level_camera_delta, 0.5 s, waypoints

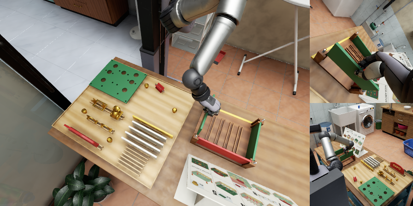R 209 597 285, 0 100 -4, 89 -2 -45, 3, tips 12 31 105, 19 47 105, 4 47 105, -9 36 47. Base. Camera 748, -2 88 48, 100 3 0

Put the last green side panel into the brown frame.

R501506501500499500497t502518493i499490496m500492496r500500500 B500500500
